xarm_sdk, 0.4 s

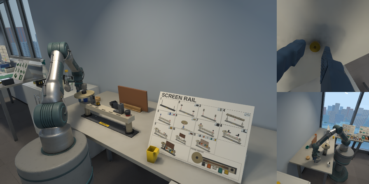R 342 534 40, -6 3 -100, -85 52 7, 38. Base. Camera -81 -910 588, 55 77 -34, 80 -60 -7
arm.set_servo_cartesian([341.7, 534.3, 39.9, 176.1, -0.3, -121.5])
arm.set_gripper_position(355)
base.move(0.0, 0.0, 0.0)

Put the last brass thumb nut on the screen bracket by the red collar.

arm.set_servo_cartesian([344.2, 532.6, 12.1, 176.1, -0.2, -121.5])
base.move(0.0, -0.1, 0.0)
